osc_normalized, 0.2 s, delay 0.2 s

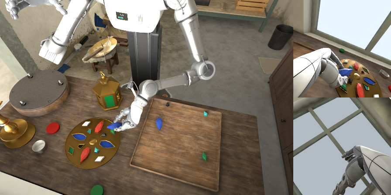R 594 -76 590, 73 67 -13, 67 -69 28, 104, tips 9 -10 133, 25 112 135, 7 113 135, -11 113 131. L 630 85 83, 35 -74 -58, -90 -44 2, 14, tips 15 -29 134, 17 -71 135, 7 -48 68, -11 -46 61. Base. Camera 995 356 806, -60 -19 -77, -28 96 -2

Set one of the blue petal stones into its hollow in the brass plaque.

[0.000, 0.000, 0.000, 0.000, 0.000, 0.000, -1.00, 0.000, 0.000, 0.000, 0.000, 0.000, 0.000, 0.000, 0.000, 0.000, 0.000, 0.000, 0.000, 0.116, -0.277, -0.059, 0.090, 0.016, -0.260, 1.00, 0.000, 0.000, 0.000, 0.000, 0.000, 0.000, 0.000, 0.000, 0.000, 0.000, 0.000, 0.000, 0.000, 0.000, 0.000]
